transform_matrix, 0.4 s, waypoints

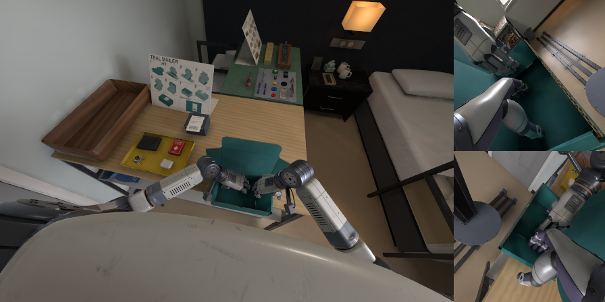R 337 -124 952, 0 -33 -94, 4 94 -33, 64, tips 15 8 124, 21 87 125, 4 87 125, -12 86 122, -27 89 109. L 358 26 896, 9 -1 -100, -1 100 -1, 88, tips 16 5 125, 21 -99 125, 4 -97 125, -13 -99 122, -27 -98 106. Base. Head 11 57. Camera 113 12 1602, 53 11 -84, 20 -98 0
right matrix: -0.999 0.037 0.000 0.337 0.035 0.943 -0.330 -0.124 -0.012 -0.330 -0.944 0.952; gripper: 0.064; thumb: 0.015 0.008 0.124; index: 0.021 0.087 0.125; middle: 0.004 0.087 0.125; ring: -0.012 0.086 0.122; little: -0.027 0.089 0.109
left matrix: -0.995 -0.011 0.095 0.358 -0.012 1.000 -0.006 0.026 -0.095 -0.007 -0.995 0.896; gripper: 0.088; thumb: 0.016 0.005 0.125; index: 0.021 -0.099 0.125; middle: 0.004 -0.097 0.125; ring: -0.013 -0.099 0.122; little: -0.027 -0.098 0.106
base: 0.000 0.000 0.000
head: 0.199 1.001

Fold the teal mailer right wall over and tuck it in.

right matrix: -0.999 0.036 -0.004 0.339 0.036 0.958 -0.285 -0.131 -0.006 -0.285 -0.959 0.951; gripper: 0.088; thumb: 0.015 -0.005 0.125; index: 0.021 0.099 0.125; middle: 0.004 0.105 0.124; ring: -0.012 0.099 0.122; little: -0.028 0.099 0.106
left matrix: -0.996 -0.005 0.086 0.358 -0.006 1.000 -0.011 0.034 -0.086 -0.012 -0.996 0.876; gripper: 0.094; thumb: 0.014 0.008 0.124; index: 0.022 -0.100 0.126; middle: 0.003 -0.100 0.126; little: -0.028 -0.099 0.106
